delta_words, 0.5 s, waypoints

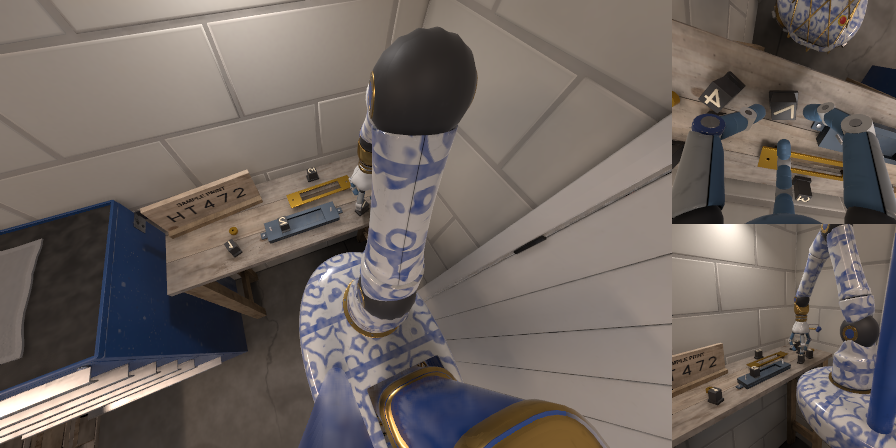R 90 615 438, 0 100 -1, -99 -1 -17, 50, tips 0 -33 147, 29 17 146, -28 16 146. Base. Camera 687, 0 88 48, 100 0 0

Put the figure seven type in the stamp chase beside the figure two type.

R left 1 down 31 tipaway 1 tipright 1 close 1t500500500i500500500m501500500 B500500500
